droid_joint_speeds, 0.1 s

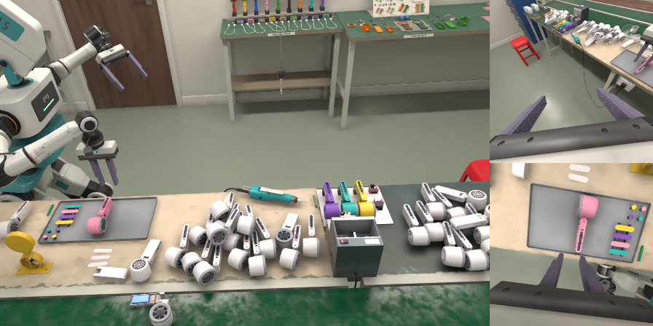R joints 97 61 -82 96 -87 104 -55, 468 -351 862, 1 -2 -100, -100 -1 -1, 40. L joints 108 50 -70 117 89 -78 38, 494 112 1042, 59 -38 -71, -54 -84 0, 128. Torso joints 203. Base. Camera 1036 -1428 1752, -4 79 -61, 100 0 -6

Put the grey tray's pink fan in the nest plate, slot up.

[-0.11, 0.43, -0.02, 0.03, -0.24, -0.06, -0.49, 0.69, -0.01, 0.01, 0.00, 0.00, 0.00, 0.01, -0.01, 0.00, 0.000, 0.000, 0.000, 0.00]
